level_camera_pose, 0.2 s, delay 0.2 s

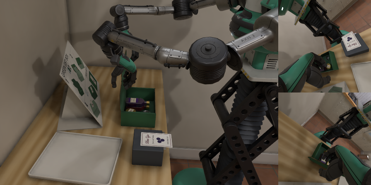R -47 441 1128, -30 95 -4, 94 29 -16, 30, tips 15 25 124, 21 69 125, 4 70 125, -12 70 122, -28 72 109. L -52 430 822, -28 94 18, -92 -20 -34, 30, tips 15 -24 125, 21 -70 125, 4 -69 125, -13 -70 121, -28 -72 109. Base. Camera 671, 2 49 87, 100 -4 0
R488610532470595496594529484030t500500500i500500500m500500500r500500500l500500500 L487607455472594518408480466030t500500500i500500500m500500500r500500500l500500500 B500500500

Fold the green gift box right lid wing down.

R489610522453588496588546486030 Lt500499500l501500500
